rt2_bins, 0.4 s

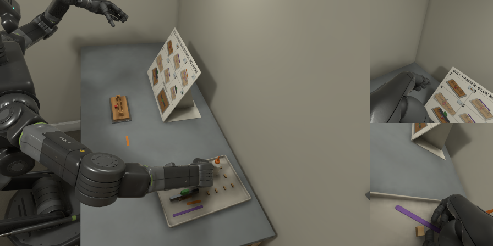R 522 -487 3, 0 0 -100, 71 71 0, 6, tips 18 32 107, 18 62 108, 6 44 74, -10 40 66, -22 40 60. L 542 227 330, 46 -64 -61, -78 -63 7, 96, tips 15 12 123, 21 -106 124, 4 -106 125, -13 -107 122, -28 -104 102. Base. Camera 151 -847 818, 44 55 -71, 84 -54 9

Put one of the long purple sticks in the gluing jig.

0 128 128 124 128 128 128 238 128 128 128 128 128 128 128 128 128 128 128 128 128 128 128 128 128 128 128 128 128 0 128 128 128 128 128 128 128 128 128 128 128 128 128 128 128 128 128 128
